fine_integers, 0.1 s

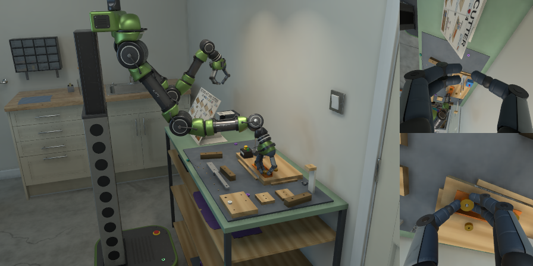R 625 -450 55, 0 0 -100, -43 90 0, 15, tips 0 -17 144, 12 13 146, -12 15 147. L 604 133 358, 3 -12 -99, 97 26 0, 15, tips 0 16 130, 12 -15 131, -12 -16 130. Base. Camera -39 -1781 778, 24 91 -34, 96 -27 -3
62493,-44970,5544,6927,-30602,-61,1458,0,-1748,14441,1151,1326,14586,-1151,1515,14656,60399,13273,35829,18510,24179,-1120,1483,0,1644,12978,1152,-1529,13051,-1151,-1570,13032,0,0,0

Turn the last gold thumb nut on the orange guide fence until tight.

62544,-44917,5536,4291,-31130,66,11,0,1101,12993,1151,-759,13588,-1152,-885,13557,60438,13315,35800,18504,24172,-1135,1542,0,1638,12983,1151,-1582,13045,-1152,-1579,13025,-5,4,1
